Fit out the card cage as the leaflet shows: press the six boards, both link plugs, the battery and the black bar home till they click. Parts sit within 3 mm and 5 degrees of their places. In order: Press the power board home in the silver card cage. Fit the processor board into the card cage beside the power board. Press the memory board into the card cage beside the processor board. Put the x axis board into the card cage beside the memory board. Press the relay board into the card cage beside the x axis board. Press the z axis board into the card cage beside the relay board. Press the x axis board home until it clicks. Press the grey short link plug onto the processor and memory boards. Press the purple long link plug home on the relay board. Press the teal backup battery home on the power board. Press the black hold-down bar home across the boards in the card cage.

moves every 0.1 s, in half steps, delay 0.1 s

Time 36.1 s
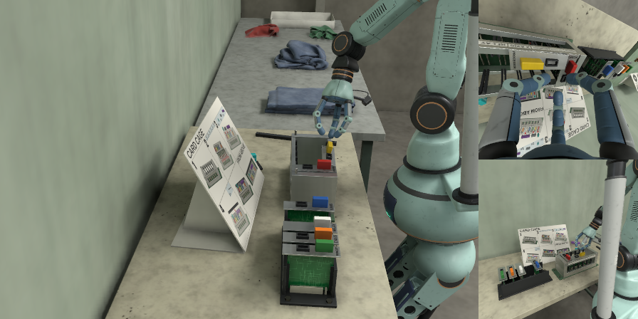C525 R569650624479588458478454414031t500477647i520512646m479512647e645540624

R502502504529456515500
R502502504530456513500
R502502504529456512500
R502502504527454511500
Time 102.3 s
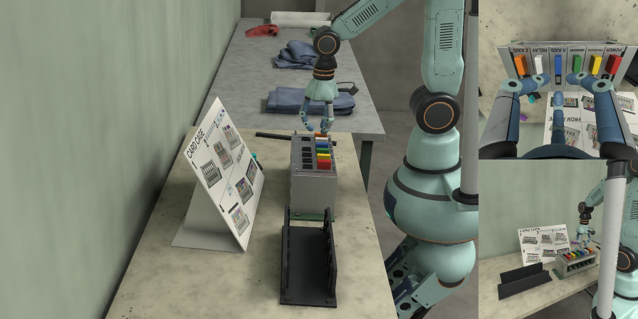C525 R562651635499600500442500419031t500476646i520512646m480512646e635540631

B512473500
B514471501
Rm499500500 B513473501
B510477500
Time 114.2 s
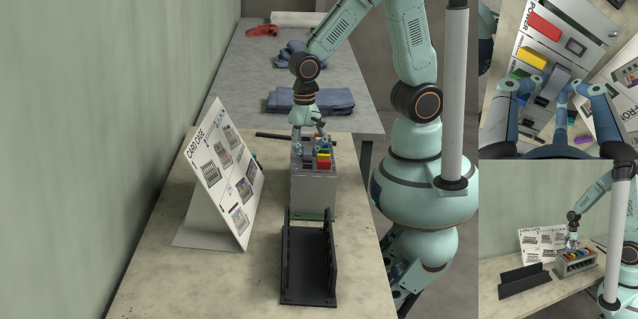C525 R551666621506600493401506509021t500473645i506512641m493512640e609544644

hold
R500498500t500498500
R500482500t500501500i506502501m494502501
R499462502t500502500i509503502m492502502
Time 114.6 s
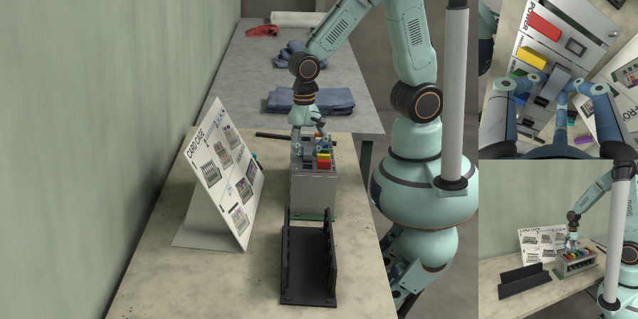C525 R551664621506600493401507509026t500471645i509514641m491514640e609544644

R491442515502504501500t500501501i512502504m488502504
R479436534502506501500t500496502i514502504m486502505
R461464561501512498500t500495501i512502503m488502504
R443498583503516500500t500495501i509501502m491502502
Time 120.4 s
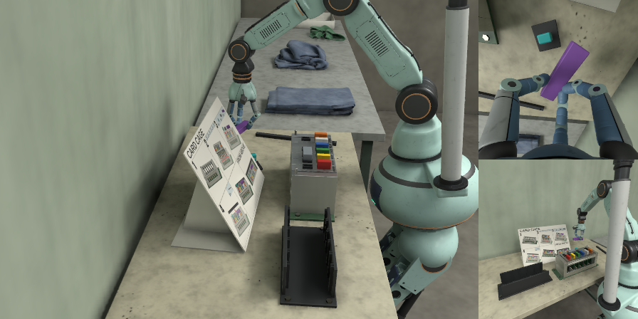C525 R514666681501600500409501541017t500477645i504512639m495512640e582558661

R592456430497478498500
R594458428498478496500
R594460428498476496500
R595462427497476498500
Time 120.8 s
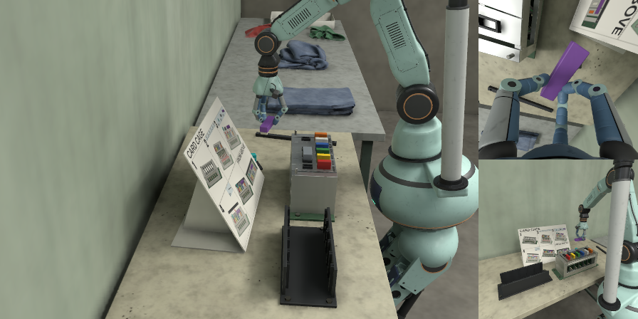C525 R532658667502600499404502527017t500477645i504512639m495512640e601547653

R596464425497476498500
R588476432498478496500
R574494444498482496500
R551516461497486498500
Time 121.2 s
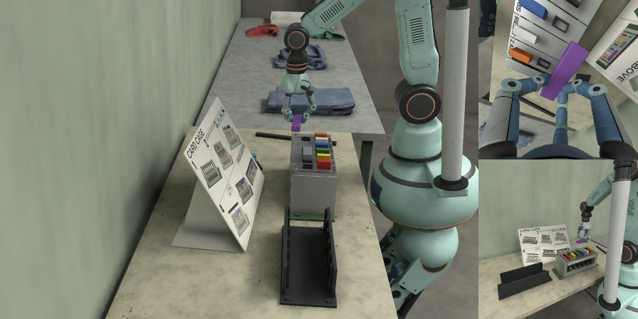C525 R552654652503600499401504510017t500477645i504512639m495512640e620542648

R526534480
R508532493
R501516498
hold
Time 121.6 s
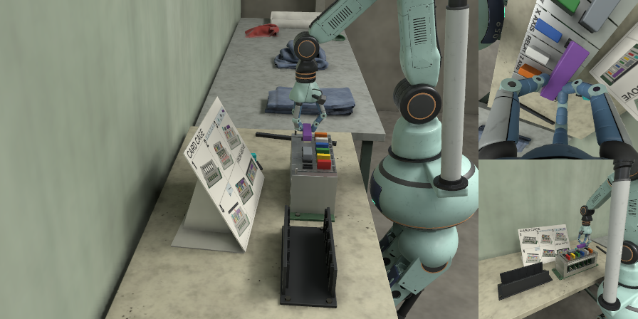C525 R554659650504600498400504508017t500477645i504512639m495512640e619542648

R500500500
hold
R500502500
R500508500
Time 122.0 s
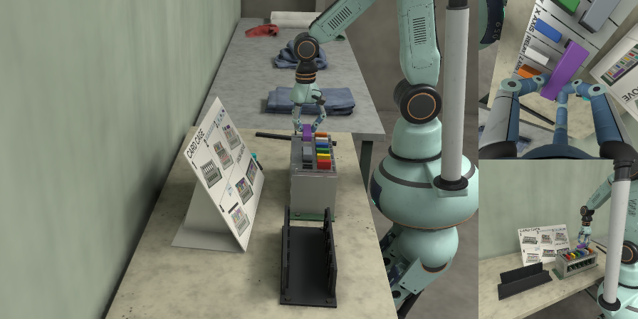C525 R554659650504600498400504508017t500477645i504512639m495512640e619542648

R500512500
R500512500
R500514500502500501500
R500516500
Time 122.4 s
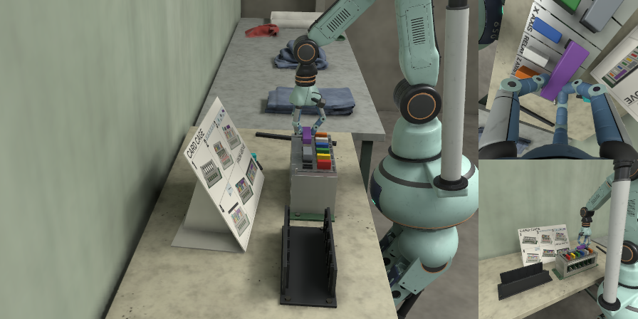C525 R554662650504600498400504508017t500477645i504512639m495512640e617542648

R501518498
R500520500
R500520500
R500520500
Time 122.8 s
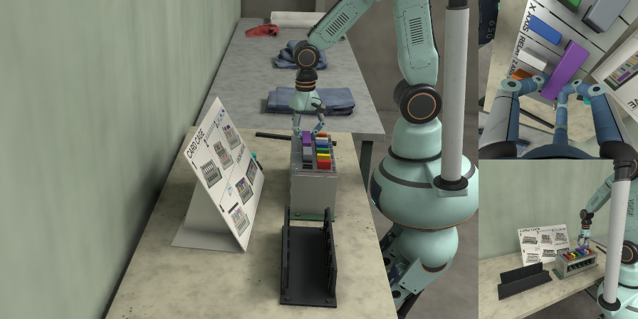C525 R554665650503600498400503508017t500477645i504512639m495512640e615542648

R500526500
R500530500t500544467
R500530500i469472461m532472460
R500530500
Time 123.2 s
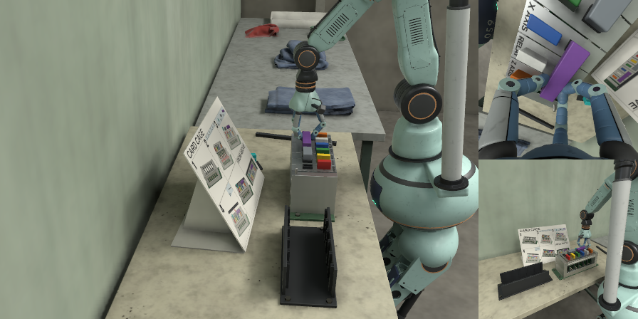C525 R554665650503600498400503509017t500476644i504512639m495512639e614543648

Ri469473462
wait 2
R500522500
R500514500
R500504500
R500496500
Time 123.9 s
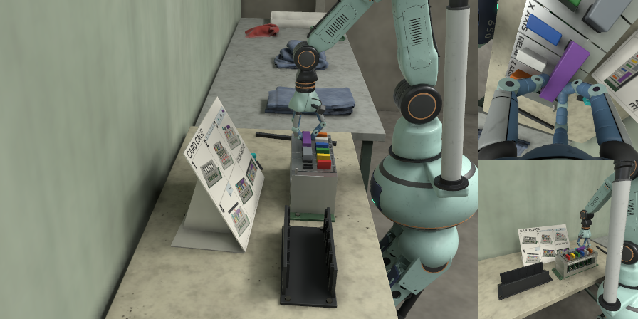C525 R554665650504600498400504508017t500476644i504512639m495512640e615543648

R500494500
Ri469472460
hold
Rm532472458
Rt500536479i474477472m527477471
R500498500t500513495i490491493m511491493
R500500500t500499500i501500500m499500500
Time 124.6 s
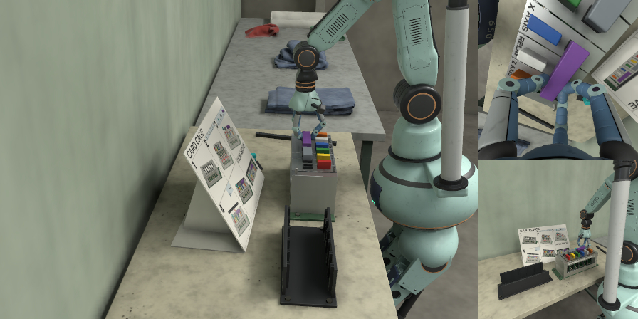C525 R554665650503600498400503508017t500476644i504512640m495512641e615542648

R500502500t500497499i502501500m498501500
Rt500496500i503502500m497502500
hold
R502498501t500498500
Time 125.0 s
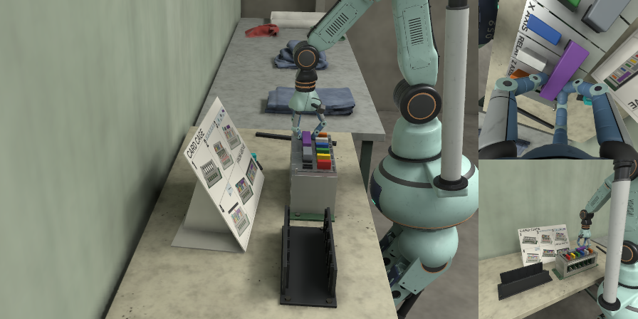C525 R554665650503600498400504508023t500472644i507514640m492514641e615543648

R502480501t500501500i504502501m496502501
R497458500500498500500t500503500
R487442507499488502500t500502500i508502502m492502502
R472440516499474502500t500501502i513498506m487498505
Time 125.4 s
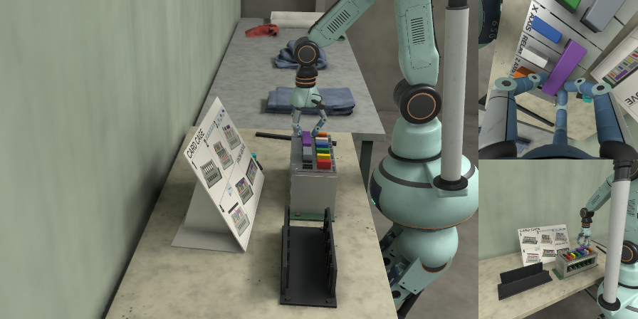C525 R553659650503600498400503507027t500473645i511515641m489515642e620542648

R454466523499460502500t500501501i505494503m496494502
R445500528500448500500t500500502i508498504m493498503
R440520532500444500500t500507498i493494497m508494497
R441528530499444502500t500499500i504502501m496502501
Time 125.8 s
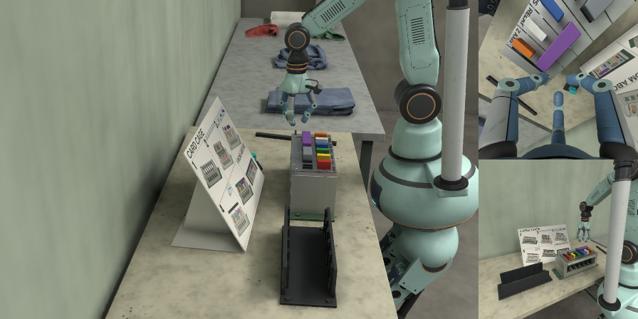C525 R544654656503600498403502475033t500474646i520512646m480512646e612543649

R444532527499442504500t500498501
R446534527499442504500
R446536527500444503500
R444538527500442503500
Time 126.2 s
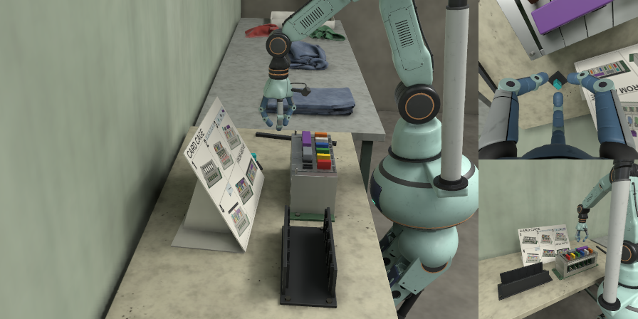C525 R530662663502600499426500433037t500473647i523513646m477513646e598548652

R445538525500444503500
R449540526502446504500
R450548525502446504500
R454554523500452503500
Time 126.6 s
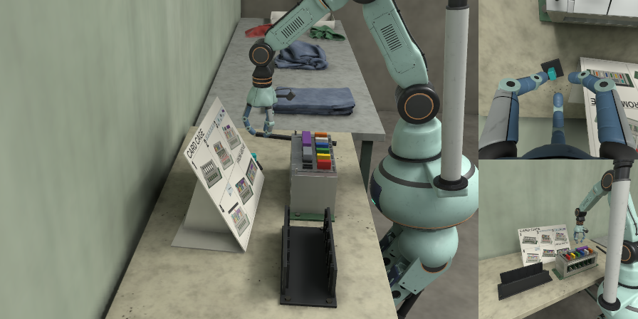C525 R518671669501600500460500408038t500473647i523513646m477513646e585555655

R468552515502468501500
R485542506502484501500
R497524500
hold
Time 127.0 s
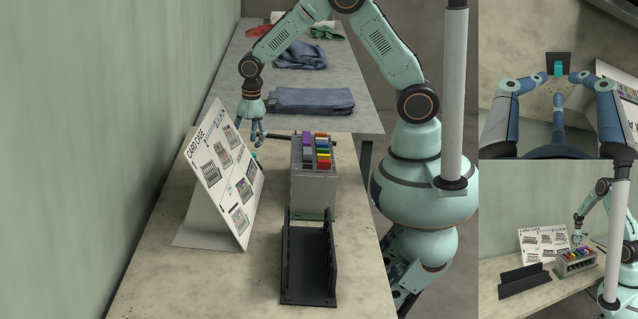C525 R514680671501600500475500403038t500473647i523513646m477513646e578561657

R502500501
hold
R500502500
R500514500
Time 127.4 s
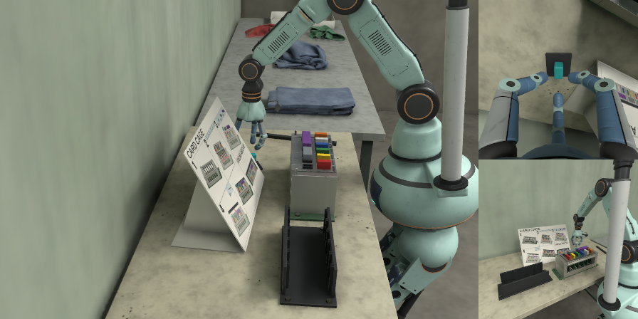C525 R514680671500600500475500403038t500473647i523513646m477513646e578560657

R500526500500502500500
R497534500
R497536500
R500532500
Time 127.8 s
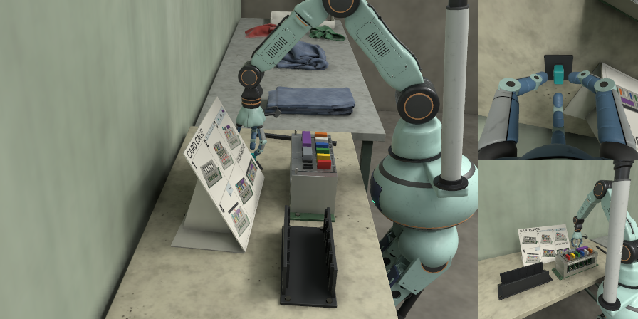C525 R513687671500600500474500403038t500473647i523513646m477513646e574564658

R503528500
R500516500
hold
hold
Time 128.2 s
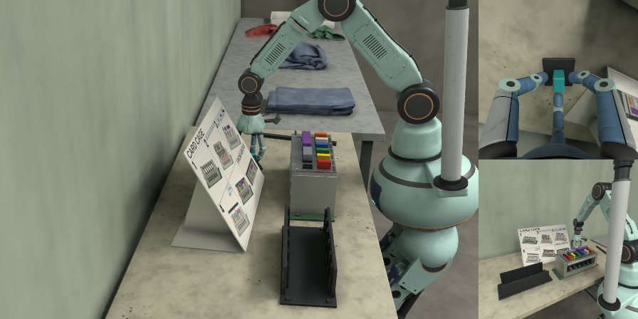C525 R513691671500600500474500403038t500473647i523513646m477513646e572565658

Rt500507499i495497500m504498500
Rt500513499i490494500m509495500
Rt500513500i490494500m509494500
Rt500504500i496497500m509495500
Rt500499500i500500499m504498500
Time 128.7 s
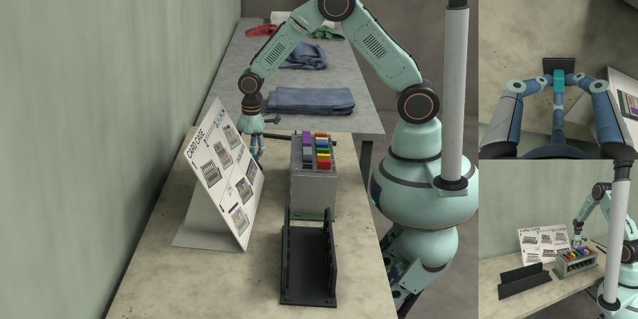C525 R513691671500600500474500403020t500483647i516510647m484509646e573565658

Rt500502499i498498499m501500500
Rt500520490i476486485m520489487
Rt500535477i460477465m536479466
Rt500542464i453472444m544475446
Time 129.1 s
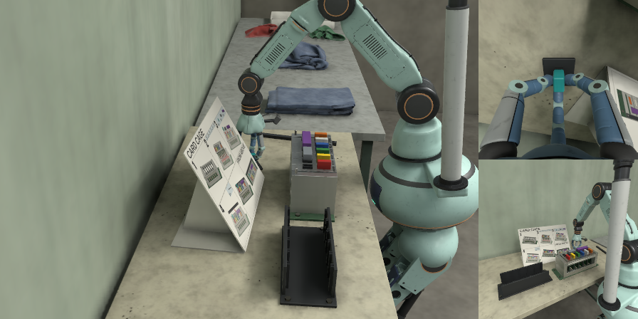C525 R513691671500600500474500403015t500485646i514509646m488507646e573565658

Rt500539469i456473451m541476454
Rt500533475i463472461m533481468
Rt500521486i482478479m508493494
Rt500483511i527511522m465519537
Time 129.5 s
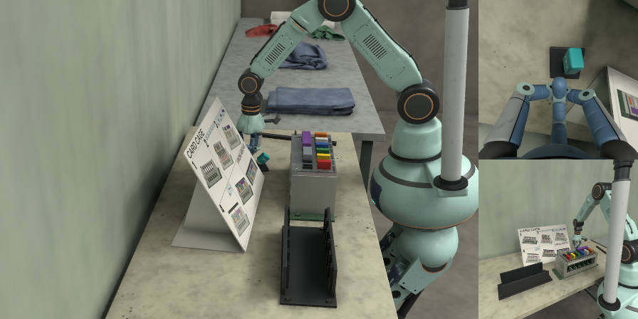C525 R513691671500600500474500403019t500504635i481499623m525486608e573565658

Rm465520536
Rt500485509i526510519
Rm479513515
Rt500501499m487507508
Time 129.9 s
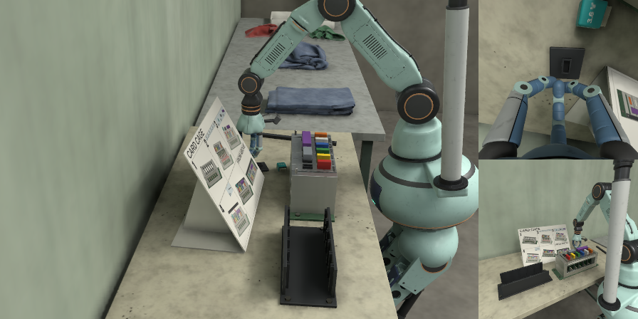C525 R513691671500600500474500403004t500487647i507512646m497502642e573565658

Ri504495500
Rt500499500
R500496500500502500500t500506501i498494500m504498500
R502482497498504499500t500504501
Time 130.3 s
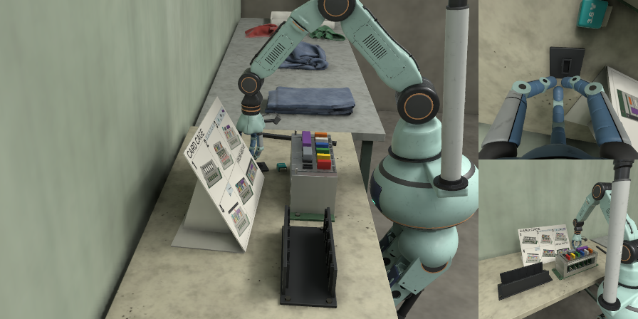C525 R513690671500600500473500404008t500489646i511507647m490506647e573565658

R508470493501506496500t500505500m504497500
R519474485505518484500t500504500i495497500m504497500
R532486472508532473500t500503499i497498499m502498499
R537496465510540467500t500505498i495497497m505497497
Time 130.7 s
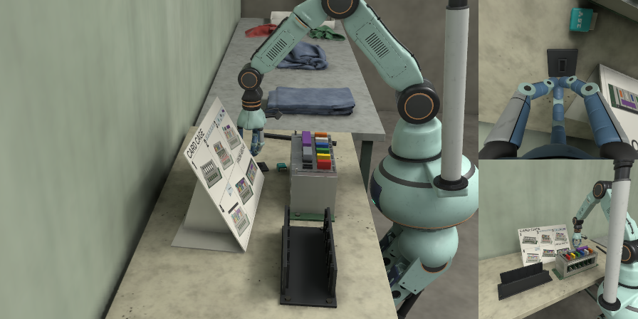C525 R517686668508600502464505407000t500493648i507505648m493504648e574564656

R538500464513540467500t500506497i494496496m506496496
R540502465515538468500
R541504464517538468500
R541506466519536469500
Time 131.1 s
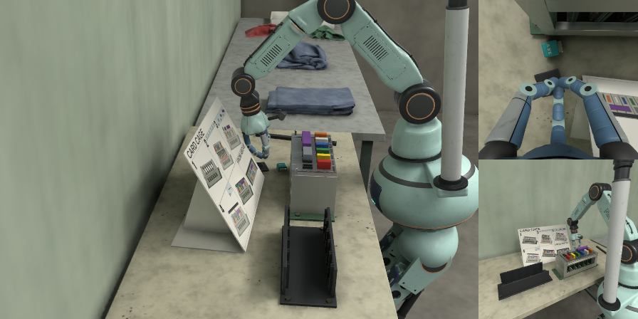C525 R528685660536593506440528425000t500494647i507504647m493504647e569568651

R539508472518532474500
R538512484512520484500
R532514495506508492500
R518510499
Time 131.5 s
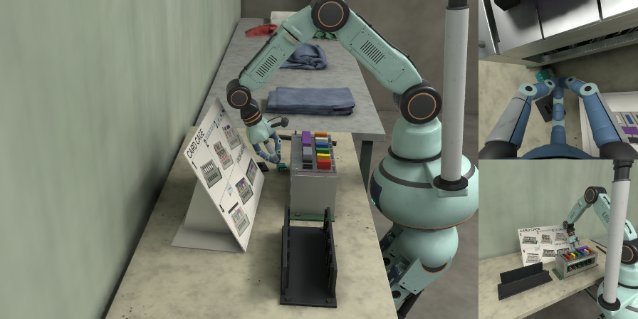C525 R535687656548587508434543438000t500494647i507504647m493504647e566571649

R504504501
Ri495497497m505497497
hold
R500502500t500504497
R504516501
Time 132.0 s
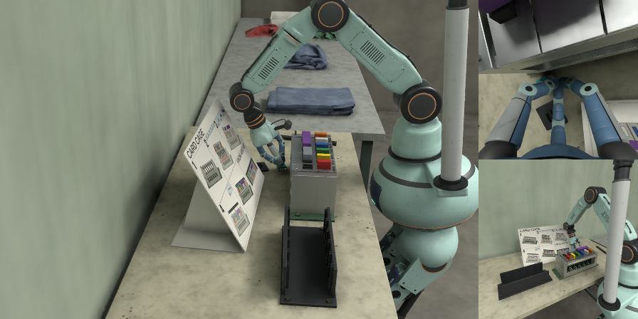C525 R537688656549587508434543439000t500494647i507504647m493504647e566571649

R508528503t500504498
R509532505
R508530503
R506522505
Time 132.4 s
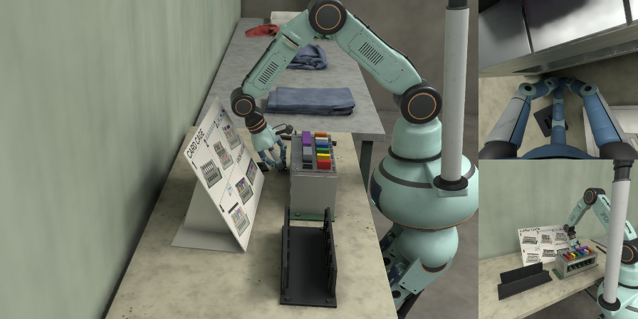C525 R538694656549587508434543439000t500493647i507504647m493504647e563574650

R503512510
R499506514
R496502518
R496500525
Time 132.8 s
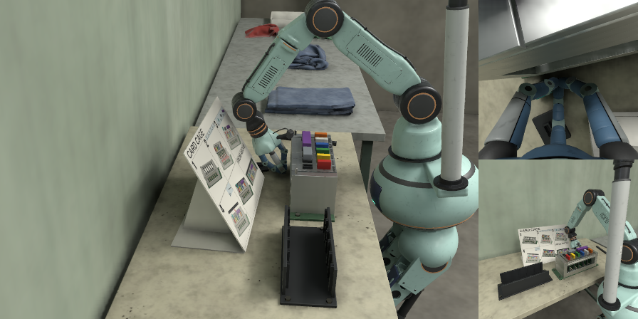C525 R538697659549587508434543439000t500493647i507504647m493504647e563575651

R495500529
R495500532
R494500534500502500500t500508496i491495495m509495495
R494500534t500511494i487492492m513492492
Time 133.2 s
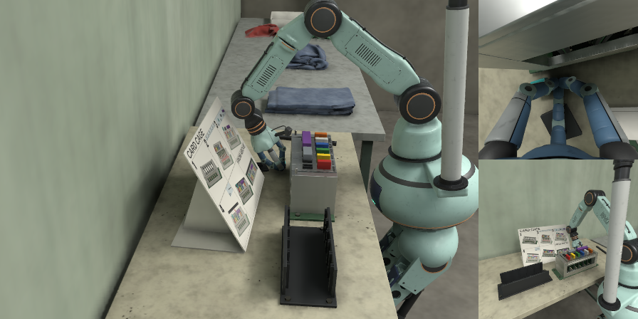C525 R537696665549587508434543439000t500493647i507504647m493504647e562576655

R494500534t500510495i488493493m512493493
R494500534t500511494i487492492m513492492
R495500532
R495500532
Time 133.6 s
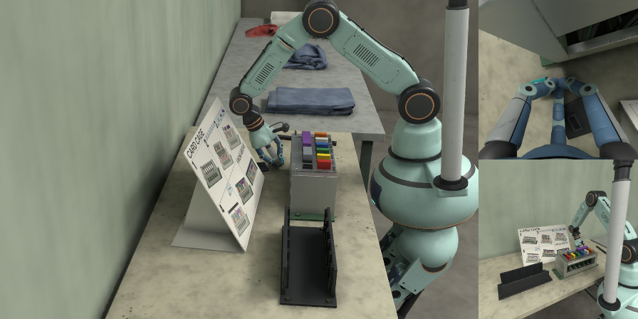C525 R536696673549587507433543439000t500494647i506504647m494504647e562577658

R495500529
R498500516
R499500504t500509496i490494494m510494494
Rt500504498i496497497m504497497
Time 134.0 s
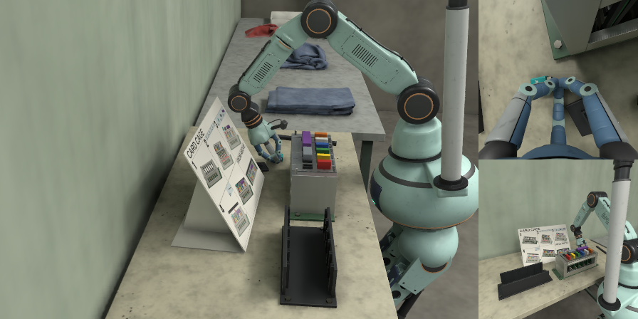C525 R535696677549587508433543439000t500494647i506504647m494504647e562578660

Ri496497498m504497498
R500498500t500504498
R497482498t500504498
R494464495i495497497m505497497
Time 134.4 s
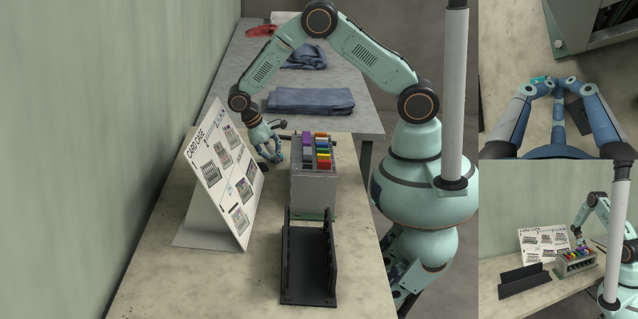C525 R535695677549587508433543439000t500494647i507504647m493504647e562577660

R496454499491504508500t500498499i500500498m500500498
R501456506478510516500t500485500i512507500m488507500
R505464514470516519500t500475500i521512500m479512500
R506476518467520523500t500476500i521512501m479512501
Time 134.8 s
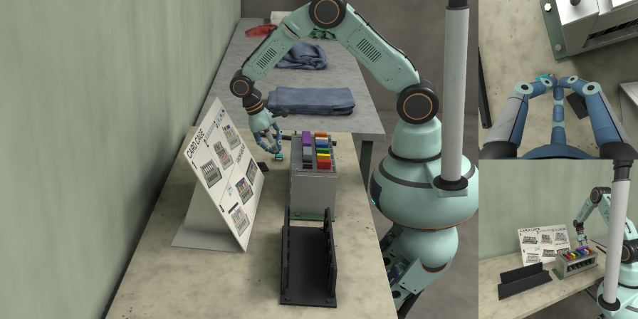C525 R535686678541591493426528439021t500481647i515509647m485509647e570569664

R508486519464522523500i514508500
R508490519463520522500
R510490520461520521500t500499500i502501500m498501500
R510490520461520521500
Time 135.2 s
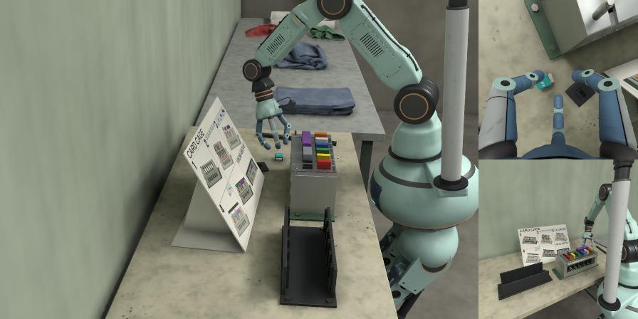C525 R536683681522590463415499448051t500466647i529517647m471517647e576566673

R508492519460520519500
R508494519460520519500
R508496519459518517500
R508496519459516517500
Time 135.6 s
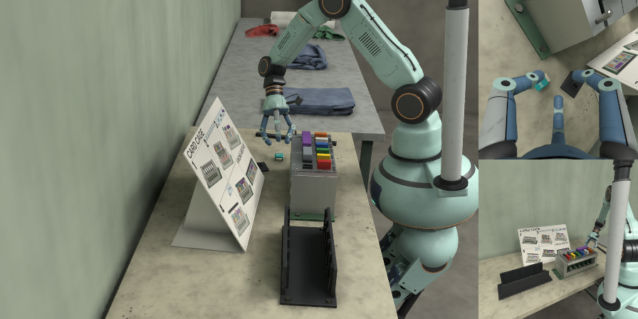C525 R537681684503577436410473465051t500467647i529517647m471517647e579569685

R506508515466514514500
R505518509475512509500
R504518505485506503500
R502508501
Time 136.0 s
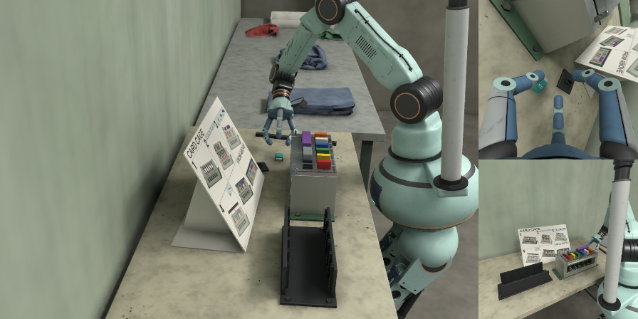C525 R538683686492562422410461479051t500467647i529517647m471517647e579576694

hold
hold
R502514501
R502530504
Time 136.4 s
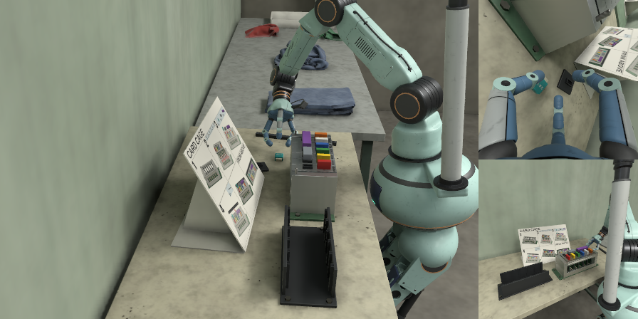C525 R538684686492562422410461478051t500467647i529517647m471517647e578577695

R501534506499498502500
R500528503
R502526501500500500500
R500526500
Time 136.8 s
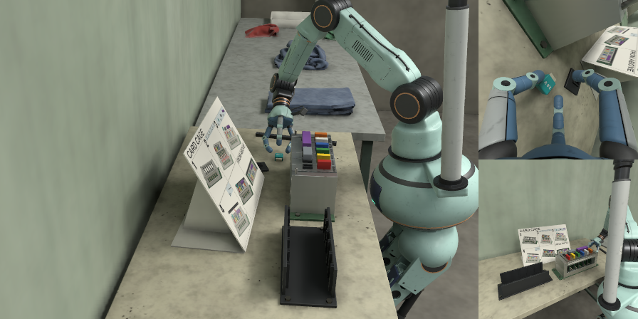C525 R538691687492562422411460478051t500467647i529517647m471517647e576582697

R500526500
R500524500
R500514500
hold
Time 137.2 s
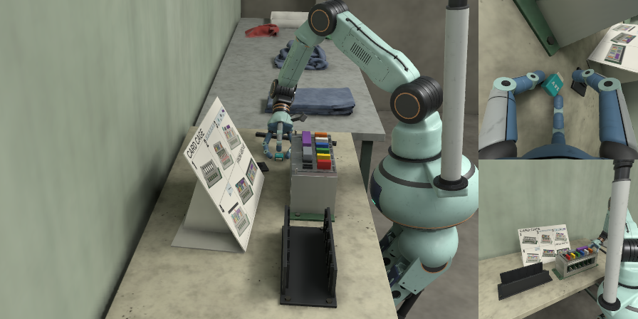C525 R539695687492562422411461478050t500468646i529517647m472518647e575585699

hold
R500506500t500497501m499499500
R500508500
hold
R497508500t500495501m498498499
hold
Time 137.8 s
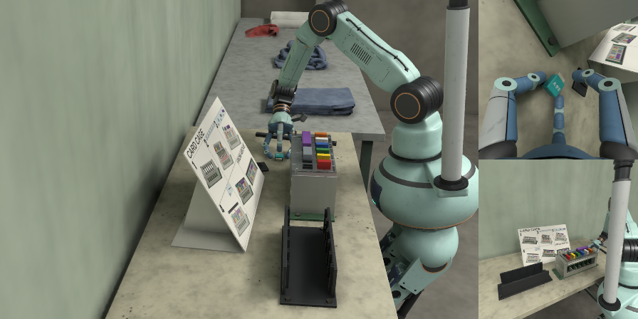C525 R539696687492562422410461478048t500470645i529517647m473518646e574585699

Rt500494502m497497500
Rt500493502
R497502500
R497500500t500501502i494496500m502496501
Rt500510501i489493500m509494501
Rt500511500i489493499
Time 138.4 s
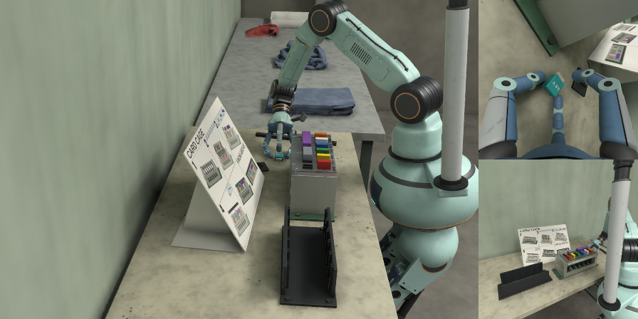C525 R539695687492562422410461478046t500469647i526516647m473515647e575585699

Rt500511500m511494500
Rt500504499i495497498m505497498
R500498500t500507497i492496496m509494495
Rt500509495i490494495m512491493
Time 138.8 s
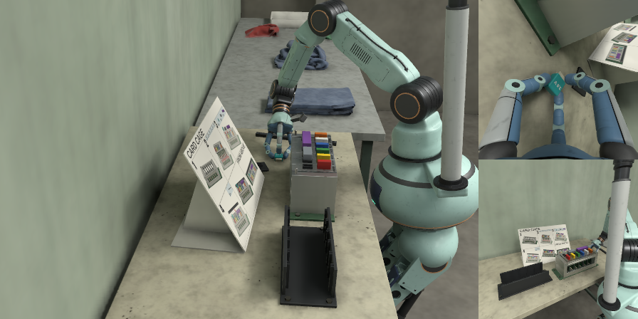C525 R538696687492562422411461478026t500478647i515509645m481513647e575585699

Rm510491494
Rt500511495i494496497m510489494
Rt500510496m509488494
Rm509487494
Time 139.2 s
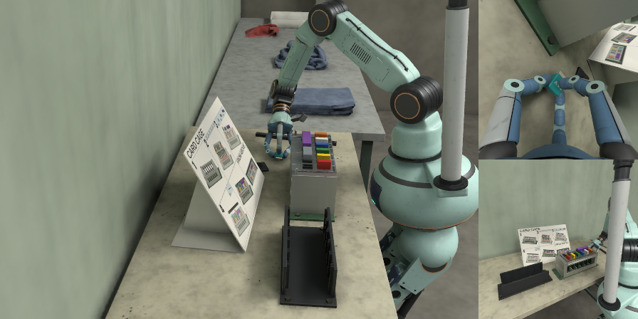C525 R538695687492562422411461478018t500479646i507504641m483514646e575585699

R500496500
R500480500
R500460500
R500438497m508486494
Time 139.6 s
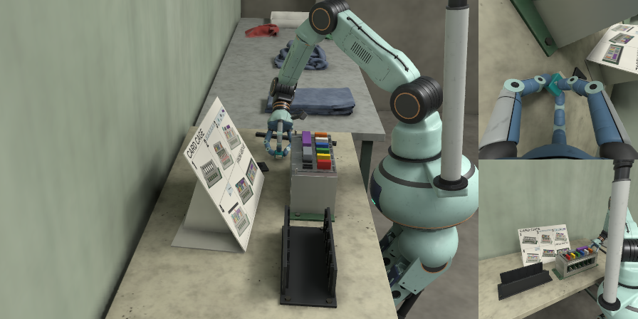C525 R538691687492562422411461478018t500479646i506503641m483514646e576582697

R499420492506500499500
R496414476517500498500
R492416458526500495500
R489420443535502494500
